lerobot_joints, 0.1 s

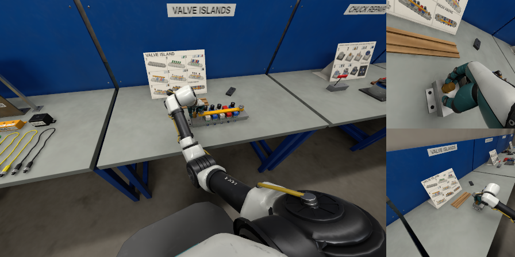R joints 42 -6 78 -33 -91 44, 610 -265 64, 1 0 -100, 65 -76 1, 30, tips 16 28 124, 25 70 126, 7 76 128, -10 40 66, -21 39 60. Torso joints 332. Base. Head -23 46. Camera 91 -34 571, 61 -27 -75, -39 -92 2
{"j1.pos": 41.7, "j2.pos": -5.8, "j3.pos": 77.5, "j4.pos": -33.2, "j5.pos": -90.5, "j6.pos": 44.4, "grip.pos": 31, "thumb_x.pos": 15.7, "thumb_y.pos": 27.9, "thumb_z.pos": 124.3, "index_x.pos": 24.9, "index_y.pos": 70.2, "index_z.pos": 126.0, "middle_x.pos": 6.5, "middle_y.pos": 75.9, "middle_z.pos": 128.0, "ring_x.pos": -10.2, "ring_y.pos": 40.2, "ring_z.pos": 65.8, "little_x.pos": -21.1, "little_y.pos": 39.0, "little_z.pos": 59.8, "t1.pos": 332.3, "forward.pos": 0.0, "left.pos": 0.0, "turn_left.pos": 0.0, "pan.pos": -23.0, "tilt.pos": 45.5}

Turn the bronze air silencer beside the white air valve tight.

{"j1.pos": 41.4, "j2.pos": -3.4, "j3.pos": 78.1, "j4.pos": -30.9, "j5.pos": -91.3, "j6.pos": 43.9, "grip.pos": 23, "thumb_x.pos": 16.1, "thumb_y.pos": 28.1, "thumb_z.pos": 124.4, "index_x.pos": 23.6, "index_y.pos": 66.0, "index_z.pos": 125.5, "middle_x.pos": 6.1, "middle_y.pos": 62.1, "middle_z.pos": 123.4, "ring_x.pos": -10.3, "ring_y.pos": 40.2, "ring_z.pos": 65.6, "little_x.pos": -21.2, "little_y.pos": 39.2, "little_z.pos": 59.5, "t1.pos": 332.3, "forward.pos": 0.0, "left.pos": 0.0, "turn_left.pos": 0.1, "pan.pos": -23.0, "tilt.pos": 45.5}
